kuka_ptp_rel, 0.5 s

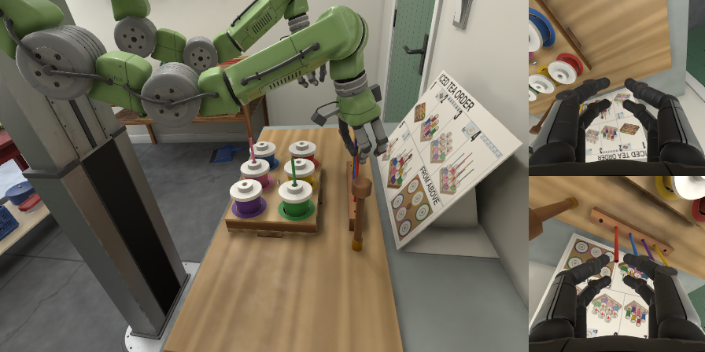R joints -18 26 25 57 145 113 44, 644 -10 188, 23 11 -97, -44 90 0, 19, tips 18 -17 147, 18 17 147, -18 17 146, -18 -17 146. L joints 22 -11 64 69 70 -145 -76, 513 317 253, 23 -12 -97, 45 89 0, 20, tips 18 18 146, 18 -18 147, -18 -18 147, -18 17 147. Torso joints 819. Base. Camera 579 -597 524, -23 80 -55, 97 20 -12

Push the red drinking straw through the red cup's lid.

R: PTP_REL {A1 0.02, A2 -0.04, A3 0.00, A4 0.05, A5 0.02, A6 -0.02, A7 0.00}
R: GRIP(18.7)
L: PTP_REL {A1 -0.02, A2 -0.11, A3 0.10, A4 0.07, A5 0.04, A6 -0.06, A7 0.07}
L: GRIP(19.8)
